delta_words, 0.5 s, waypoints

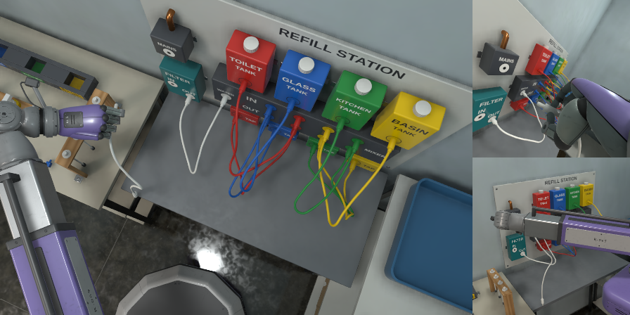R -286 870 324, 41 88 23, 91 -41 -6, 0, tips 18 37 104, 19 59 103, 7 33 70, -8 28 64, -17 31 56. Base. Camera 2017, -1 97 25, 100 1 0

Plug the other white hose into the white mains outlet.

R right 54 up 23 away 72 cw 14 tipright 9 open 1t503525480i506476479m500500501r500500499l500500500
